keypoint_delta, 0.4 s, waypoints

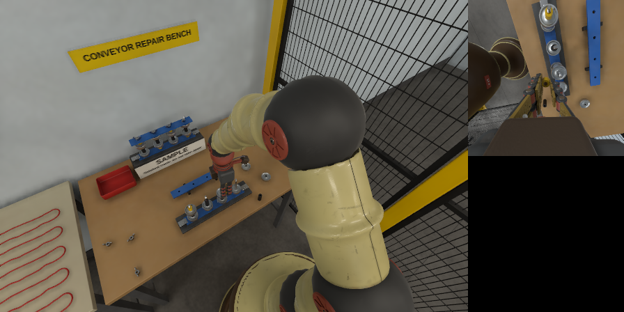R -36 760 425, 0 100 -1, -38 1 93, 16. Base. Camera 937, 0 78 62, 100 0 0

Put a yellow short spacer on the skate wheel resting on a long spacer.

R485512534500499510496499491 B500500500
